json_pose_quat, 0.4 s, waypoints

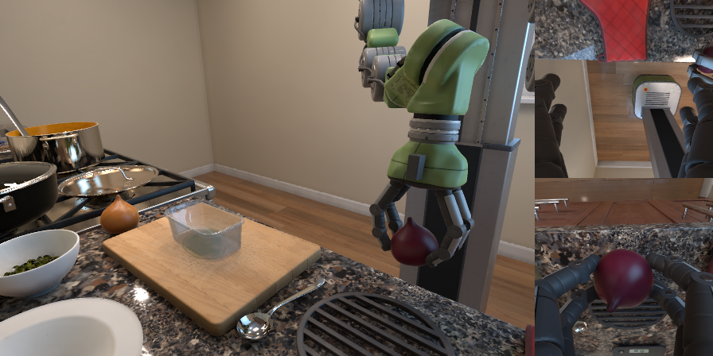R 595 141 82, 14 0 -99, 0 100 0, 44, tips 19 -31 146, 18 30 146, -18 30 146, -18 -32 146. L 589 347 261, 0 0 -100, 0 -100 0, 126, tips 18 74 147, 18 -74 147, -18 -74 147, -18 74 147. Camera 1026 292 334, -66 -68 -32, -71 71 -5
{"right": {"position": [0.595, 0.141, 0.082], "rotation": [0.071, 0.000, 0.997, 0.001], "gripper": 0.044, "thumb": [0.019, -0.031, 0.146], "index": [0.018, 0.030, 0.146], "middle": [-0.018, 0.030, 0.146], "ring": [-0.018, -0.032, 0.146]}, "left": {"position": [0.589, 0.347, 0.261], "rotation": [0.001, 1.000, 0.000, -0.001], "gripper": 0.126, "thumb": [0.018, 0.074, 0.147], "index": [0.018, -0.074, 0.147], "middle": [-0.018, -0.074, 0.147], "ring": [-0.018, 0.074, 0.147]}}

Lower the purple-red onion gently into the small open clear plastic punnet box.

{"right": {"position": [0.624, 0.068, 0.139], "rotation": [0.069, 0.000, 0.998, -0.001], "gripper": 0.030, "thumb": [0.018, -0.021, 0.144], "index": [0.018, 0.015, 0.143], "middle": [-0.018, 0.015, 0.143], "ring": [-0.018, -0.016, 0.143]}, "left": {"position": [0.590, 0.347, 0.261], "rotation": [0.000, 1.000, 0.000, 0.000]}}
